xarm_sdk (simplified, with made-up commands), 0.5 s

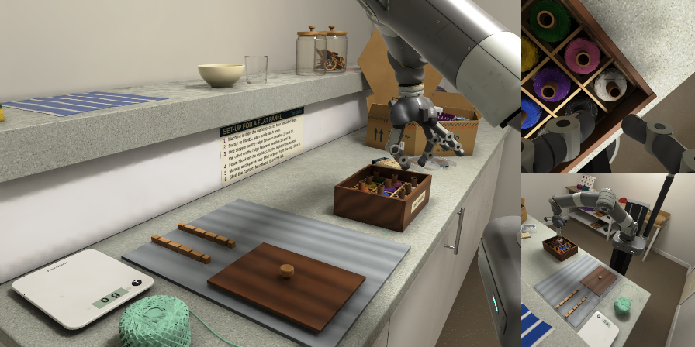R 263 -545 135, -14 -10 -99, -85 -50 17, 24, tips 0 -25 176, 30 116 164, 0 23 178, -30 115 165. Base. Camera 285 567 442, 33 -89 -31, -94 -35 -1
arm.set_servo_cartesian([262.6, -544.9, 134.6, 170.3, -0.6, -59.2])
arm.set_gripper_position(136)
arm.move_thumb(0.0, -24.8, 176.1)
arm.move_index(30.3, 115.5, 164.4)
arm.move_middle(0.0, 22.8, 178.4)
arm.move_ring(-30.3, 115.2, 164.5)
base.move(0.0, 0.0, 0.0)

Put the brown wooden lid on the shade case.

arm.set_servo_cartesian([310.0, -430.4, 131.4, 171.7, -0.2, -49.2])
arm.set_gripper_position(198)
arm.move_thumb(0.0, -30.5, 176.0)
arm.move_index(30.3, 125.5, 156.7)
arm.move_middle(0.0, 28.6, 178.4)
arm.move_ring(-30.3, 124.5, 157.9)
